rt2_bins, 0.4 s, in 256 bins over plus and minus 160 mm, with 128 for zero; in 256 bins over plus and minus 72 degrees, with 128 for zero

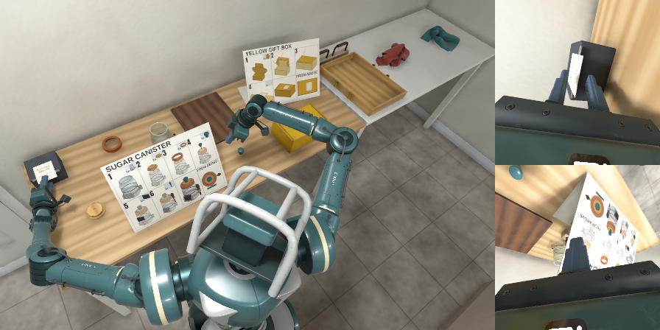R 527 -109 248, 15 40 -90, -94 34 0, 0. L 638 599 78, 99 2 -17, -17 -1 -99, 30. Base. Camera -185 116 1159, 52 -23 -82, -31 -95 7

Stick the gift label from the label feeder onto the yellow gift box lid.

0 128 128 128 128 128 128 254 129 128 128 128 128 128 255 128 128 128
